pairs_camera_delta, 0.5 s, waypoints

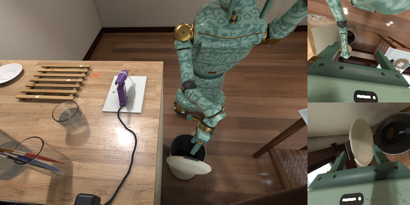R 200 221 766, -32 82 47, 25 -41 88, 76. L 349 -332 576, 5 62 79, 100 3 -9, 110. Camera 1381, -5 -62 -78

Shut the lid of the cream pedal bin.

R: position x=-9 y=+59 z=-10 rotation rx=-0.6 ry=-0.4 rz=+0.1 grip=-18 | L: position x=+0 y=+0 z=+0
